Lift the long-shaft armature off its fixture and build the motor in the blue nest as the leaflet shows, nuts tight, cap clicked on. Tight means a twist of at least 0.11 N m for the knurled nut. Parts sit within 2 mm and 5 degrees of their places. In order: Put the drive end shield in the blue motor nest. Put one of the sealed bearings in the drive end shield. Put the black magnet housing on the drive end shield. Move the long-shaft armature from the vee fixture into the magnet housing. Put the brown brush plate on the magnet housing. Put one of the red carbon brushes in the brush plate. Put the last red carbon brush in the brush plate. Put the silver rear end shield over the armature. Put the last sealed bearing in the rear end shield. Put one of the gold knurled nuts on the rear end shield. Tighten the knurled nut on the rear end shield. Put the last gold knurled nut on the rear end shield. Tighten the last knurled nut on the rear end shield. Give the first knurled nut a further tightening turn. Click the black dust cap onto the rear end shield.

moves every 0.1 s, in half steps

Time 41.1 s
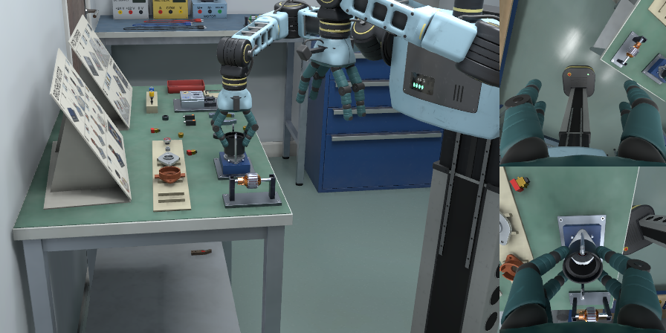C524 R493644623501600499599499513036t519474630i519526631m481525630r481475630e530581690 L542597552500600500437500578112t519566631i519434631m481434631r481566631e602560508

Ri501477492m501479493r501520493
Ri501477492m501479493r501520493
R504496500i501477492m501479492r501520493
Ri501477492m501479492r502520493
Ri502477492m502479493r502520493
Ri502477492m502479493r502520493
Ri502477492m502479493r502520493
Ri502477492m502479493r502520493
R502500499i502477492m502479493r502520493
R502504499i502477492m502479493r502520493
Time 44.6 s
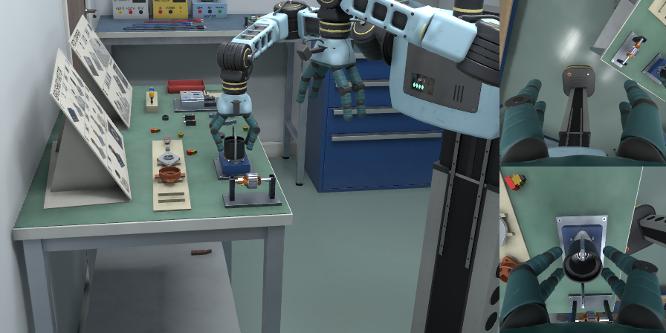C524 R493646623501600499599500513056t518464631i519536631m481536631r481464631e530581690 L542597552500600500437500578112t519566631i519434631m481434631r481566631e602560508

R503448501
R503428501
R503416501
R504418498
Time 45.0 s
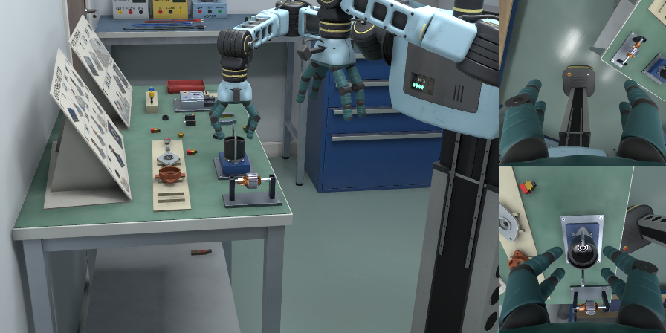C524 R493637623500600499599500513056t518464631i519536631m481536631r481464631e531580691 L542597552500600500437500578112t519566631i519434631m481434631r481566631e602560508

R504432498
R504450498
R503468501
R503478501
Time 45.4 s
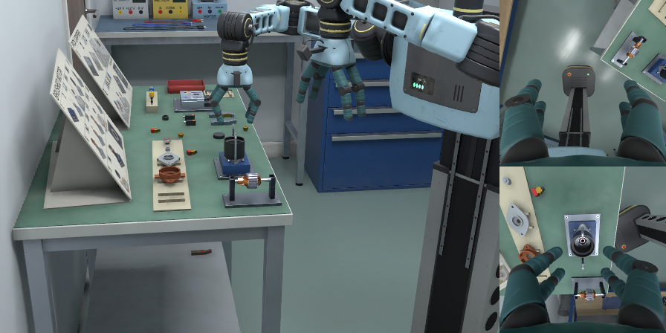C524 R493628623500600499599500513056t518464631i519536631m481536631r481464631e531579690 L542597552500600500437500578112t519566631i519434631m481434631r481566631e602560508

hold
hold
hold
hold
hold
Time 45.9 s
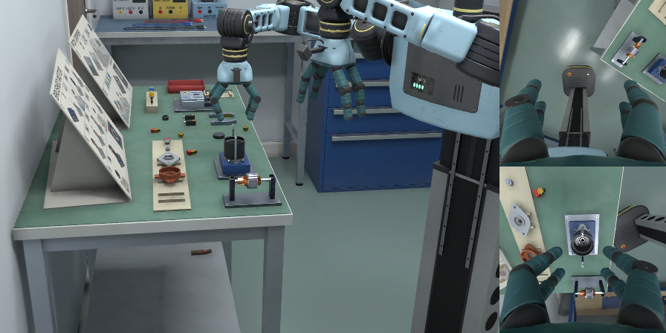C524 R493627623501600499599500513056t518464631i519536631m481536631r481464631e530579690 L542597552500600500437500578112t519566631i519434631m481434631r481566631e602560508

B501503505
B503512518
R505498496 B506524536
B508534551
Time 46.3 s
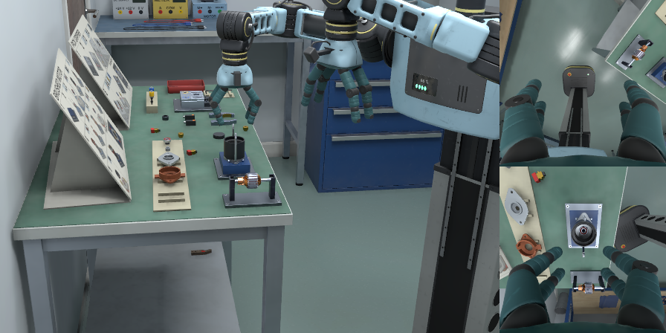C524 R494627613501600498598499518056t518464631i519536631m481536631r481464631e528580680 L546596545501600499433501574112t519566631i519434631m481434631r481566631e610560502

B509539560
B509539560
B508534551
B506524536
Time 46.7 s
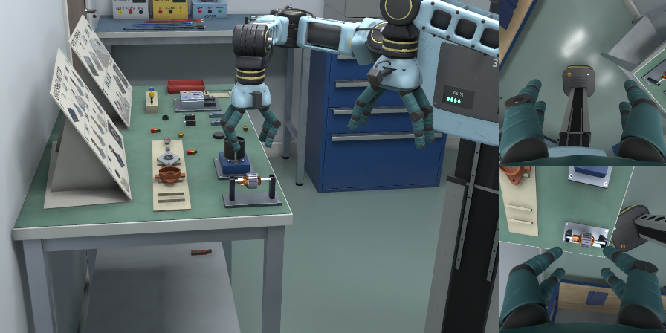C524 R504627573501600500594500534056t518464631i519536631m481536631r481464631e525579648 L567597514500600501421499562112t519566631i519434631m481434631r481566631e635560486

B503511517
hold
hold
hold
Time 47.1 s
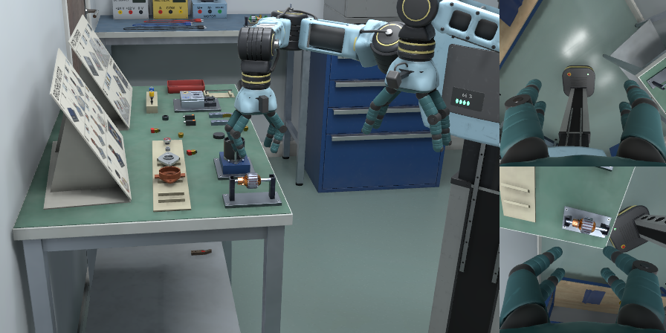C524 R505627569501600499593500537056t518464631i519536631m481536631r481464631e525579643 L570596512500600500420500560112t519566631i519434631m481434631r481566631e639560484

hold
hold
hold
hold
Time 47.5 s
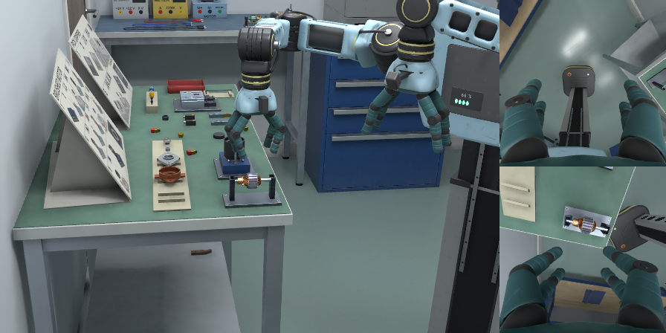C524 R505627568501600499593500537056t518464631i519536631m481536631r481464631e525579642 L570597511500600500420500560112t519566631i519434631m481434631r481566631e639560483

hold
hold
hold
hold
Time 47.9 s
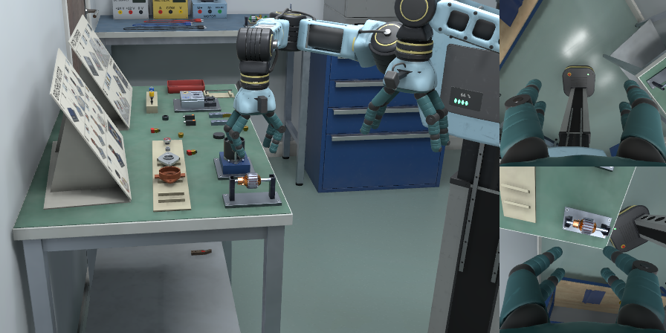C524 R505627569501600499593499537056t518464631i519536631m481536631r481464631e525579642 L570597511500600500420500560112t519566631i519434631m481434631r481566631e639560483

R497504503500524500500t500511500i500489500m500489500r500511500
R491510510500552500500t500512500i500488500m500488500r500512500
R481518517500588500500t500512500i500488500m500488500r500512500
R476524521501614502500t500501500i500497500m500497500r500503500
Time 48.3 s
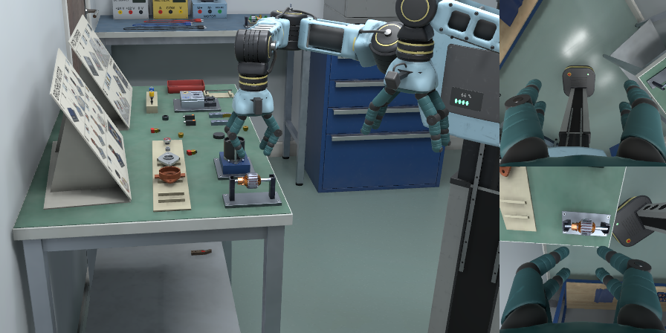C524 R504628569501600499599499516035t518475631i519526631m481526631r481474631e525579643 L570597511500600500420500560112t519566631i519434631m481434631r481566631e639560483

R472528522503630501500t500506499i500489498m500490498r500510498
R471528523503638501500t500501500i500497500m500498500r500502500
R468528522500640500500t500508498i500489497m500489497r500511497
R468530522500640500500t500501501i500501501m500500501r500500501
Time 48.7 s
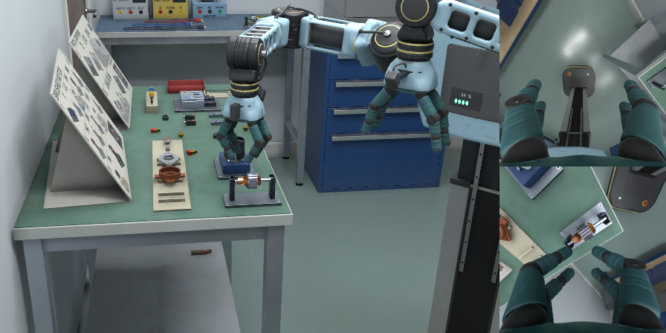C524 R499633573500600500585500448025t518479630i519520630m481520630r481480630e526577644 L570597511500600500420500560112t519566631i519434631m481434631r481566631e639560483

R469528524500638500500t500504499i500493498m500493498r500507498
R472528522502630499500t500498501i500503501m500503501r500497501
R477524518500604500500i500503501m500503501r500497501
R486522512501572502500m500504502
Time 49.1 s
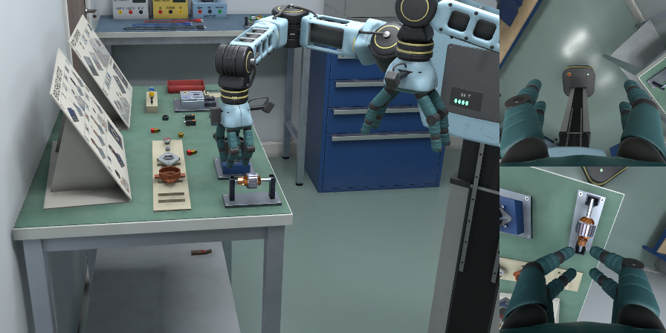C524 R494638576501600500532500405022t518480630i519518630m481519630r481481630e527577645 L570597511500600500420500560112t519566631i519434631m481434631r481566631e639560483

R492518508501542502500
R500514504
hold
hold
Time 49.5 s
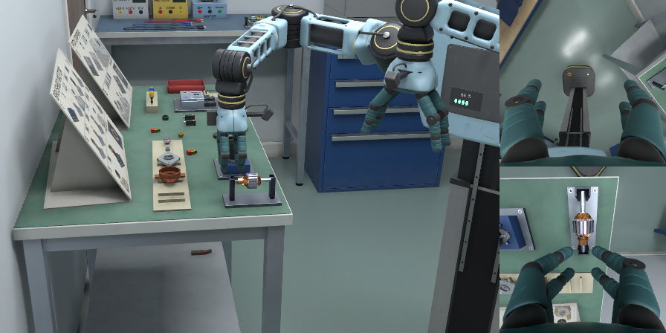C524 R492640577500600500514500401025t518479631i519521631m481521631r481479631e527577645 L570597511500600500420500560112t519566631i519434631m481434631r481566631e639560483

hold
hold
hold
R504512498
R503524497
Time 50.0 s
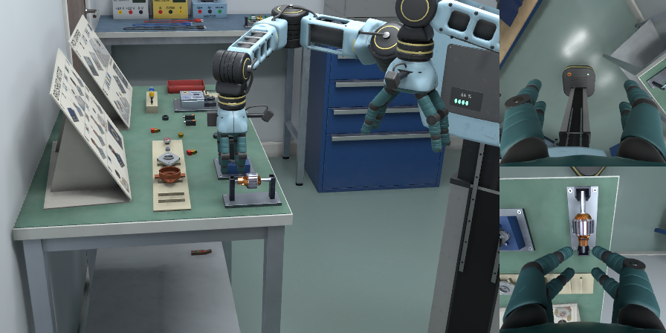C524 R492641577500600500514500401025t518479631i519521631m481521631r481479631e527577645 L570597511500600500420500560112t519566631i519434631m481434631r481566631e639560483

R503538497
R502544499
R503540501
R503532501
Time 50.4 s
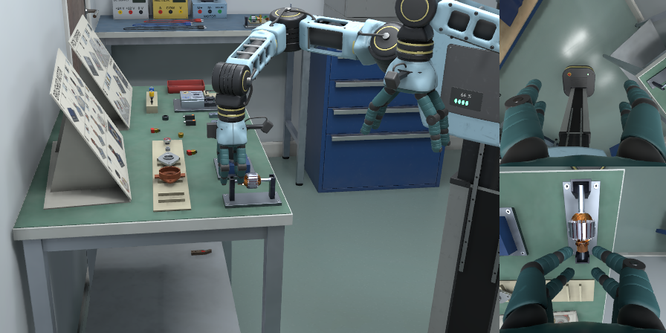C524 R492648577500600500514500401026t518479631i519521631m481521631r481479631e526579644 L570597511500600500420500560112t519566631i519434631m481434631r481566631e639560483

R504522500
R503514501
hold
R503502501
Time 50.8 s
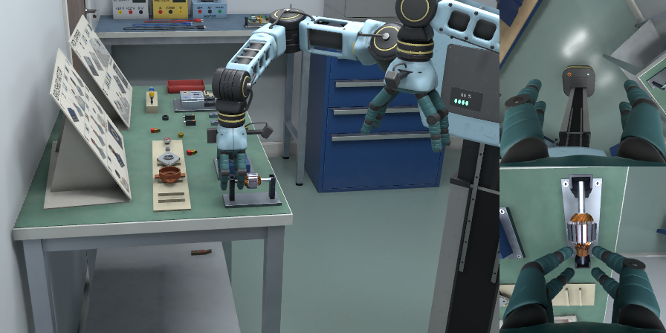C524 R492650577500600500514500401026t518479631i519521631m481521631r481479631e526579644 L570597511500600500420500560112t519566631i519434631m481434631r481566631e639560483

hold
hold
Rt500504500i500495500m500495500r500504500
hold
Rt500504500i500495500m500495500r500504500
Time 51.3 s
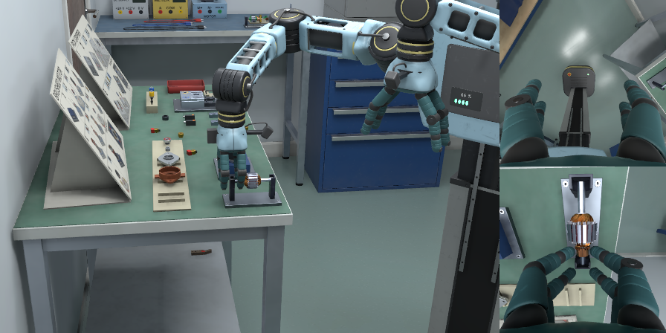C524 R492650577500600500514500401019t518482631i519517631m481517631r481482631e526579644 L570597511500600500420500560112t519566631i519434631m481434631r481566631e639560483

Rt500504500i500495500m500495500r500504500
Rt501500500i500499500m500499500r500501500
Rt500504498i500492497m500492497r500508497
Rt500511496i500482492m500482492r500517493
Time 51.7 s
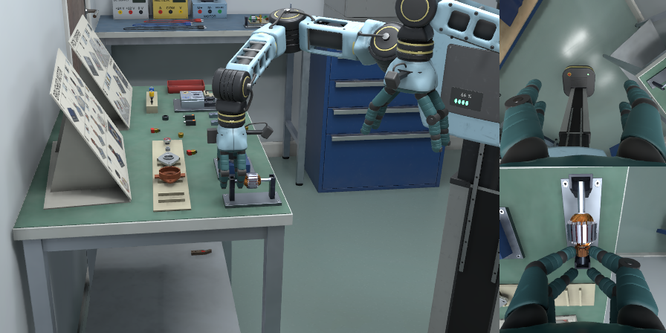C524 R492650577500600500514500401013t519485630i519514631m481512630r481487630e526579644 L570597511500600500420500560112t519566631i519434631m481434631r481566631e639560483

Rt500517492i500473486m500474486r500526487
R503496501t500517493i500474486
R504484500r500517491
R507472501i500475487m500484491r500516491
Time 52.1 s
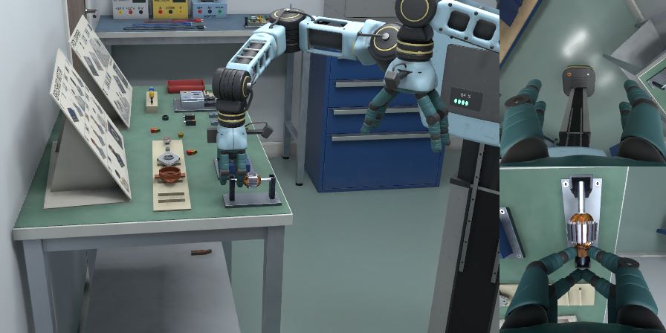C524 R492650577500600500514500401011t519486630i519513630m481505627r481494627e526579644 L570597511500600500420500560112t519566631i519434631m481434631r481566631e639560483

R511458500t500515494i500476488m500485492r500515492
R514452503t500514494i500477488m500486492r500514492
R519448503i500477489m500486493r500513493
R526448505i500478489m500487493
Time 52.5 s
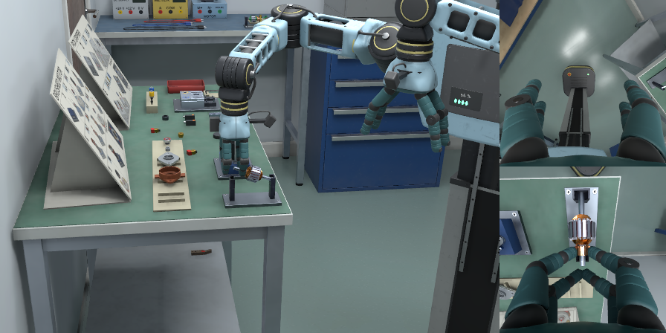C524 R494643577500600500514500401011t518486630i519513630m481505627r481494627e527577645 L570597511500600500420500560112t519566631i519434631m481434631r481566631e639560483

R532450504t500513495r500512494
R536454504i500479490
R542460507m500488494
R544466508
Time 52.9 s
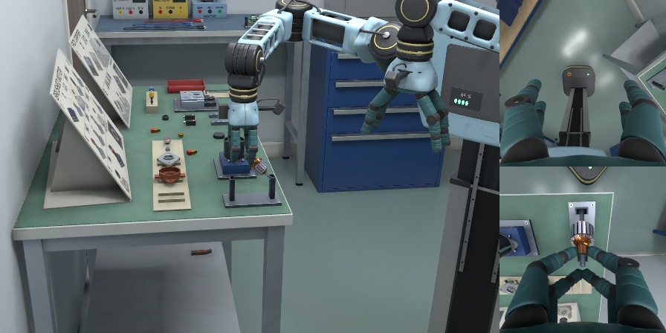C524 R499636577499600500514500401011t518486630i519513630m481505627r481494627e529573647 L570597511500600500420500560112t519566631i519434631m481434631r481566631e639560483

R549468508t500512495r500511494e515486515
R549470508
R542460507i500480491m500489495r500511495
R530452505
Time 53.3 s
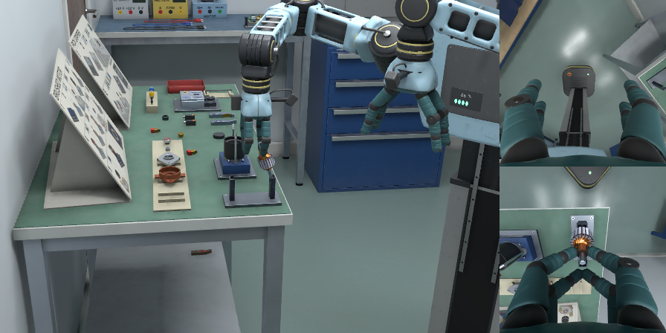C524 R506631578499600500514500401011t518486630i519513630m481505628r481494628e531570650 L570597511500600500420500560112t519566631i519434631m481434631r481566631e639561483

R518448501
R509456501t501511496i499481491r500510495
R504466500i499481491m500490494
R503476501i499482492m500491495r500509495
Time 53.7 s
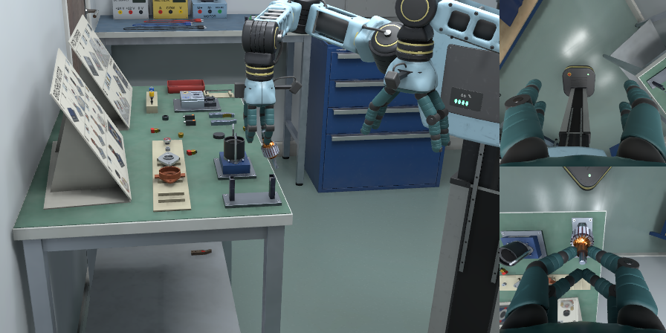C524 R507625579500600500514500401011t519486630i519513631m481505628r481494628e532569651 L570597511500600500420500560112t519566631i519434631m481434631r481566631e639561483

Ri499482492r500509496
Rt500510496i499483492
Ri499483492m500492496r500508496
hold
Ri499483493
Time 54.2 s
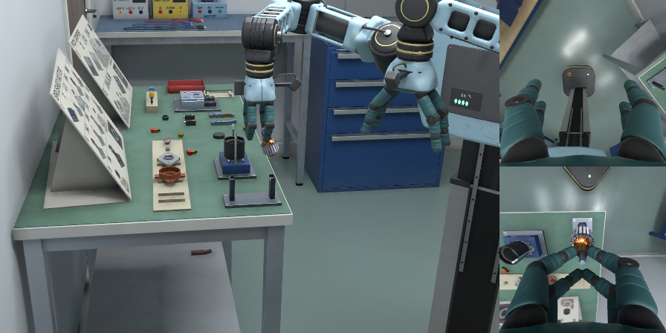C524 R507623579500600500514500401011t519486630i519513631m481505628r481493628e532569651 L570597511500600500420500560112t519566631i519434631m481434631r481566631e639561483

hold
hold
Rt500509497m500508502r500491502
hold
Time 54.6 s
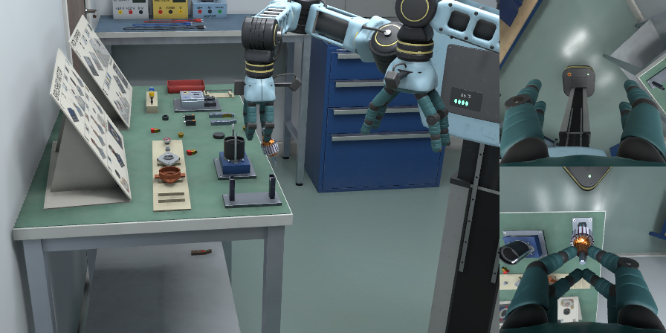C524 R507624579500600500514500401011t519486630i519513631m481506628r481492628e532569651 L570597511500600500420500560112t519566631i519434631m481434631r481566631e639561483

Rm500508502r500491502
Rm500508502r500491502
Rm500508502r500491502
Rm500508501r500493501
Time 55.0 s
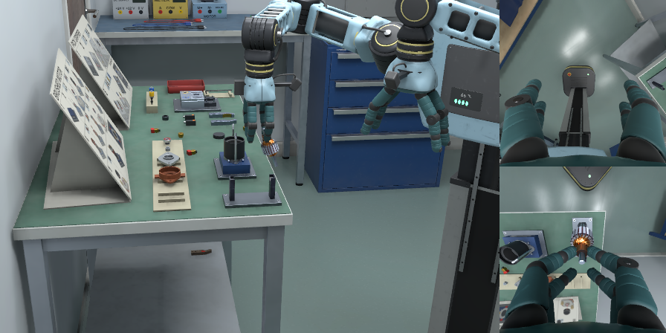C524 R507624579500600500514500401011t519485630i519513631m481515630r481482631e532569651 L570597511500600500420500560112t519566631i519434631m481434631r481566631e639561483

Rm500507501
hold
hold
R503488507500482500500
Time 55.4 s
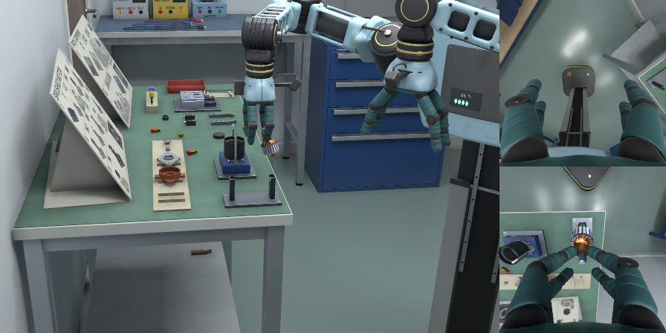C524 R507624579500600500514500401011t519485630i519513631m481522631r481477631e532569651 L570597511500600500420500560112t519566631i519434631m481434631r481566631e639561483

R500478515498462501500
R496470528497428503500
R492468538494400507500
R491466547494380507500
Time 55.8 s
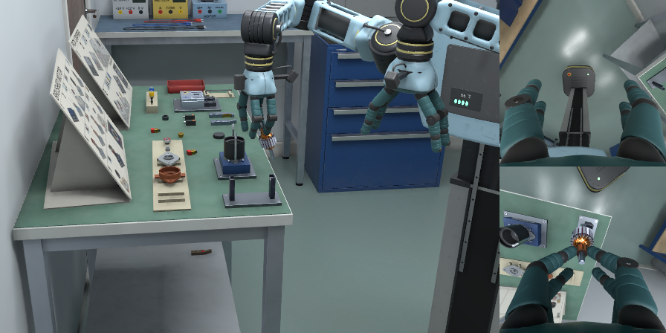C524 R506620582499600499543499410011t519485630i519513631m481522631r481477631e536566654 L570597511500600500420500560112t519566631i519434631m481434631r481566631e639561483

R490466550492370508500
R489466552494366507500e545490536
R488468550492364508500e542500533
R486468551492364506500e536504529
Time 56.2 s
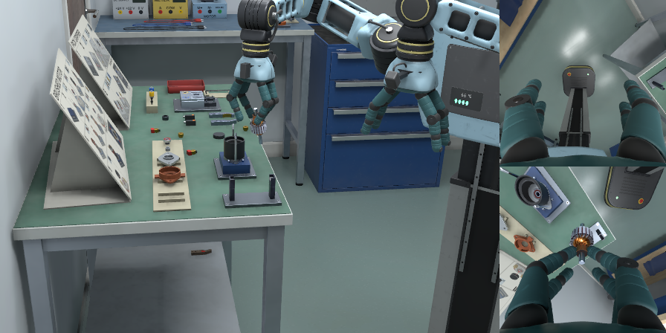C524 R504615589498600493591499459011t519485630i519513631m481522631r481477631e543563660 L570597511500600500420500560112t519566631i519434631m481434631r481566631e639560483

R488470550491364504500e526510522
R486472551492364501500e518512517
R488478550491364499500e506520510
R486486551492364497500
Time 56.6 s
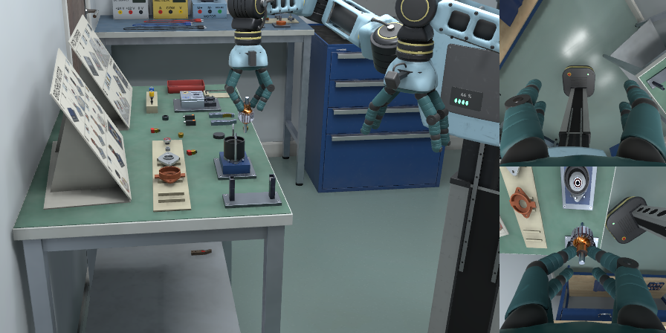C524 R501611597504599488595499530011t519485630i519513631m481522631r481477631e547565663 L570597511500600500420500560112t519566631i519434631m481434631r481566631e639560483

R486492551491362495500
R488496548493362494500
R488496548495362493500
R488496548497364493500
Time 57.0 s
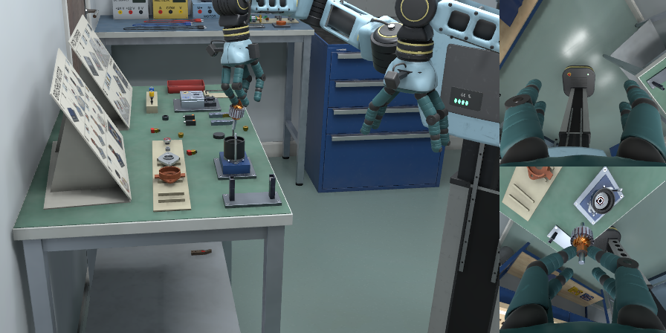C524 R499611605516598491551500586011t519485630i519513631m481522631r481477631e545568662 L570597511500600500420500560112t519566631i519434631m481434631r481566631e639560483

R488498548498364490500e479482481
R489498548500364489500e486454476
R489498548501364491500e497428473
R490496545502364490500e503428475
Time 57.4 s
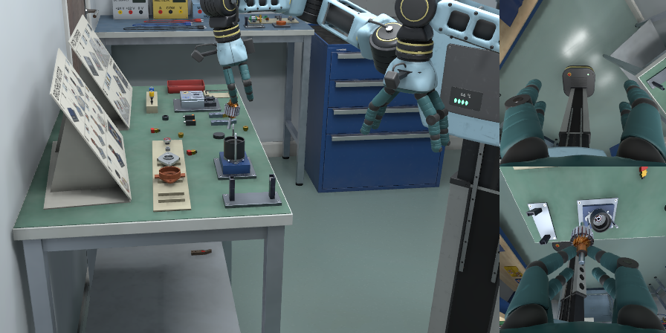C524 R497611613523597505481500598011t519485630i519513631m481522631r481477631e543563659 L570597511500600500420500560112t519566631i519434631m481434631r481566631e639560483

R490496545503362492500e508436477
R490496545506362493500e511450485
R491498547508362494500
R492498549508364494500
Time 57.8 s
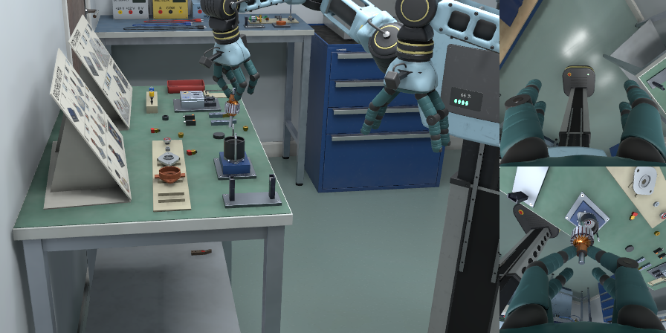C524 R495611620516596522420500560011t519485630i519513631m481522631r481477631e545554657 L570597511500600500420500560112t519566631i519434631m481434631r481566631e639560483

R491502547508368494500
R493520542508388494500
R495540530507412497500
R499548520504446498500
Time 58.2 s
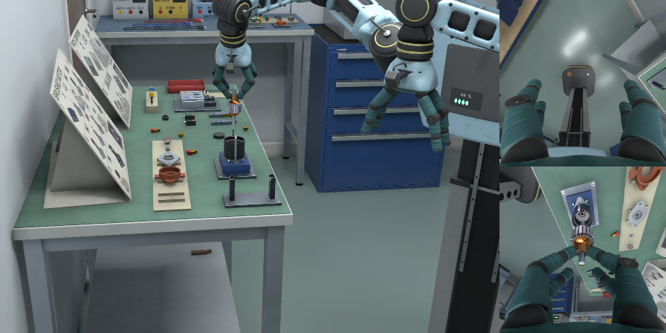C524 R493614627501595533400501501011t519485630i519513631m481522631r481477631e550552659 L570597511500600500420500560112t519566631i519434631m481434631r481566631e639560483

R501544508502470499500
R503532503500488500500
R503520501
R504510500
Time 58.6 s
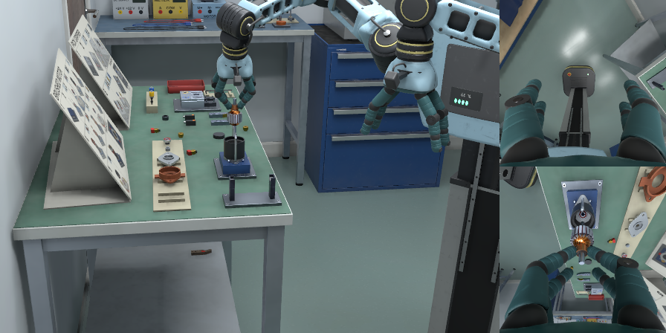C524 R492620628497594533401501488011t519485630i519513631m481522631r481477631e550553660 L570597511500600500420500560112t519566631i519434631m481434631r481566631e639560483

hold
hold
hold
hold
R504510498504500500500
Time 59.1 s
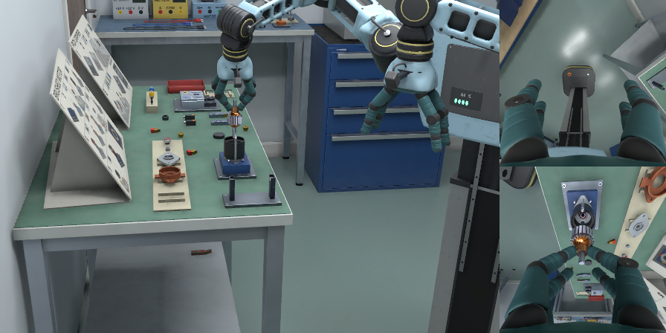C524 R492621628497594533401501488011t519485630i519513631m481522631r481477631e550553660 L570597511500600500420500560112t519566631i519434631m481434631r481566631e639560483

R503522497511500500500
R502536495512500502500
R502542495509500501500
R503540497
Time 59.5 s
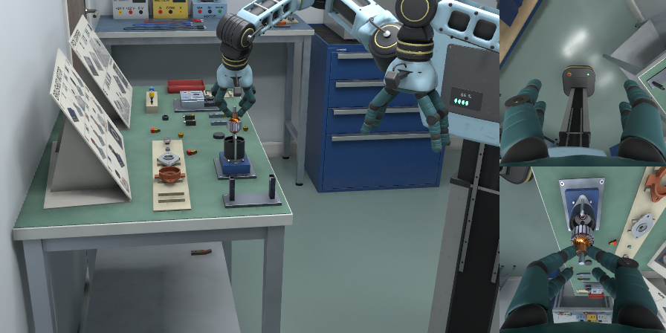C524 R492625628497592538401502488011t519485630i519513631m481522631r481477631e547554658 L570597511500600500420500560112t519566631i519434631m481434631r481566631e639560483

R504534498
R504524500
R504516500
R504508500
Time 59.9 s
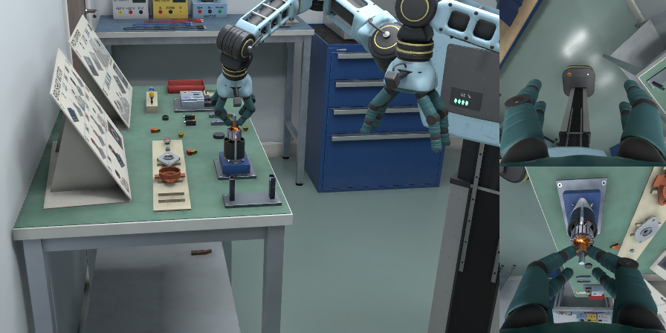C524 R492630628497592539401502488011t519485630i519513631m481522631r481477631e545555657 L570597511500600500420500560112t519566631i519434631m481434631r481566631e639560483

hold
hold
hold
hold
R503502501503500501500
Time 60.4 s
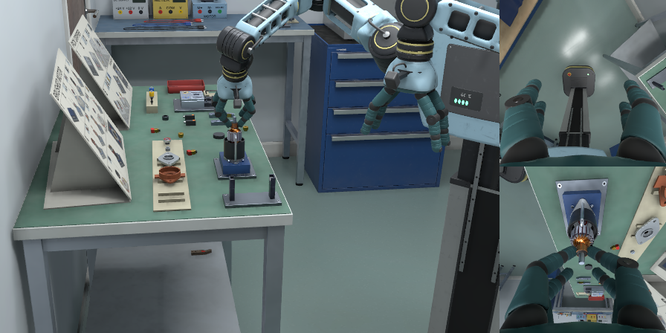C524 R492631627497592539401502488011t519485630i519513631m481522631r481477631e545555657 L570597511500600500420500560112t519566631i519434631m481434631r481566631e639560483

R502506499
R504510498
R504508498503500501500
hold
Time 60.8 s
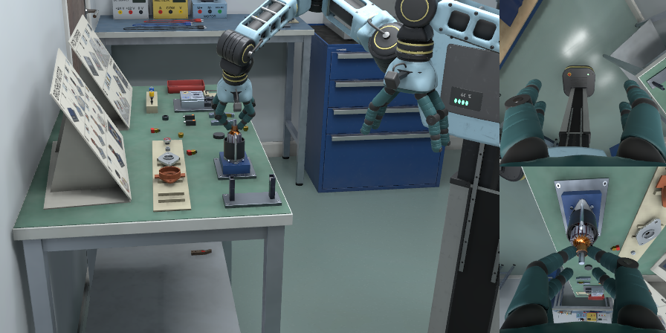C524 R492633627497591540401502488011t519485630i519513631m481522631r481477631e544555657 L570597511500600500420500560112t519566631i519434631m481434631r481566631e639560483

hold
R503498501
R503498501
hold
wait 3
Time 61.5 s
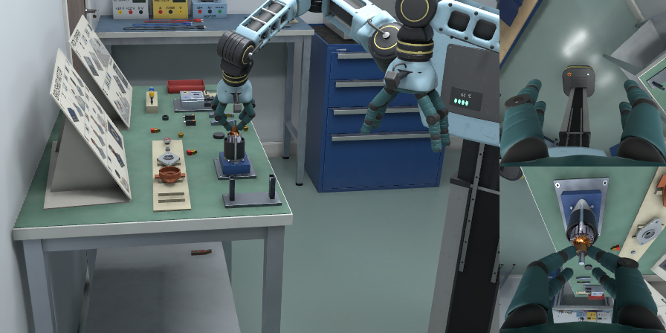C524 R492633627497591541401502488011t519485630i519513631m481522631r481477631e544555657 L570597511500600500420500560112t519566631i519434631m481434631r481566631e639560483

R504510500
R504520500
R504528500
R502528499
